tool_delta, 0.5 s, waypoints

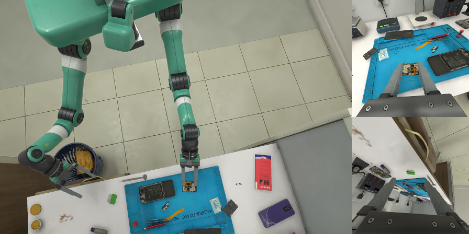R -382 924 -56, 54 71 -44, 47 18 86, 80. L 54 964 -48, 1 58 -82, -100 0 -1, 40. Base. Camera 1021, -1 97 25, 100 1 0

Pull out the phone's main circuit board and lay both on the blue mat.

R500500500 L527501467499521500500 B500500500
